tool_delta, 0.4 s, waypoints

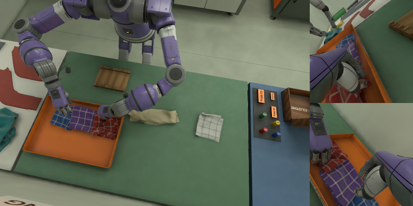R -419 842 323, 0 100 0, 25 0 -97, 26, tips 15 26 124, 21 68 125, 4 67 125, -13 68 122. L -248 953 316, -4 100 0, 99 4 -15, 4, tips 16 -38 122, 21 -56 124, 4 -60 124, -13 -56 122. Base. Camera 971, 2 93 38, 100 -2 0

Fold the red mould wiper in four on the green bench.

R500500500500500500501t500500500i500500500m500501500r500501500 L500501503500500500496t501490497i499505499m500503500r500501500 B500500500
